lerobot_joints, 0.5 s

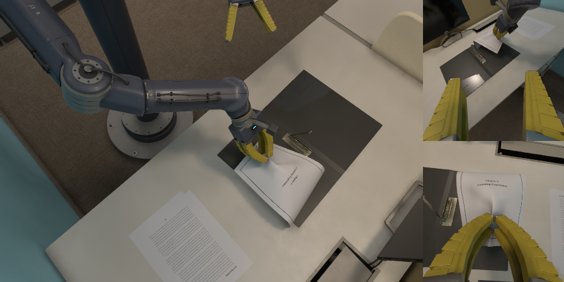R joints 78 2 -106 66 -153 65 61, 776 78 863, 62 8 -78, 13 -99 0, 2. L joints 11 63 -30 144 44 -67 -124, 482 265 987, 75 -33 -57, -46 -88 -9, 110. Camera 927 -243 1718, -31 25 -92, 62 78 0
{"right_j1.pos": 77.6, "right_j2.pos": 2.1, "right_j3.pos": -106.3, "right_j4.pos": 66.0, "right_j5.pos": -153.2, "right_j6.pos": 64.7, "right_j7.pos": 61.3, "right_grip.pos": 2, "left_j1.pos": 11.3, "left_j2.pos": 63.1, "left_j3.pos": -29.8, "left_j4.pos": 143.6, "left_j5.pos": 43.9, "left_j6.pos": -67.4, "left_j7.pos": -124.3, "left_grip.pos": 100}

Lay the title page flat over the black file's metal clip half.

{"right_j1.pos": 74.7, "right_j2.pos": 2.1, "right_j3.pos": -112.4, "right_j4.pos": 68.7, "right_j5.pos": -153.8, "right_j6.pos": 63.1, "right_j7.pos": 68.4, "right_grip.pos": 5, "left_j1.pos": 11.3, "left_j2.pos": 63.1, "left_j3.pos": -29.9, "left_j4.pos": 143.6, "left_j5.pos": 43.9, "left_j6.pos": -67.5, "left_j7.pos": -124.3, "left_grip.pos": 100}
